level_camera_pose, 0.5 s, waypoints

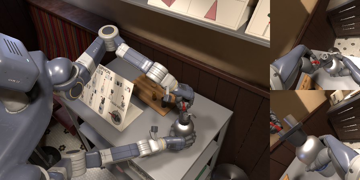R 140 929 609, 49 30 82, 86 -1 -51, 90, tips 16 -10 123, 22 95 125, 5 95 126, -12 95 122, -27 90 109. L 137 780 634, 0 100 1, -100 0 -2, 4, tips 15 -32 124, 17 -57 126, 6 -45 63, -10 -43 56, -22 -42 51. Base. Camera 1902, -8 71 70, 99 11 0
R535732402549530582586499449090t500500500i500500500m500500500r500500500l500500500 L534695408500600501400500498004t500500500i500500500m500500500r500500500l500500500 B500500500

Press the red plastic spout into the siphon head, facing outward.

R535734402548531582586500449075t496544502i499475500m500480498r500492501l501498501 L535694408500600501400500498004t500501500m500500501l501501500
